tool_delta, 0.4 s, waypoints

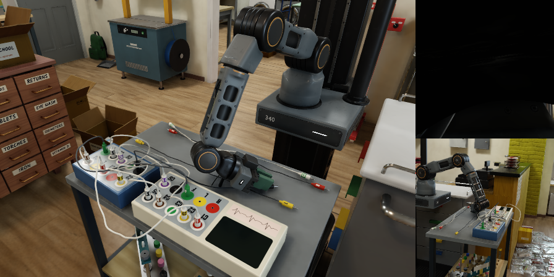R 161 506 590, 88 47 4, -4 0 100, 11. Base. Camera 1372, 0 53 85, 100 -1 0

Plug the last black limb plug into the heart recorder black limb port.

R465500482499505500496
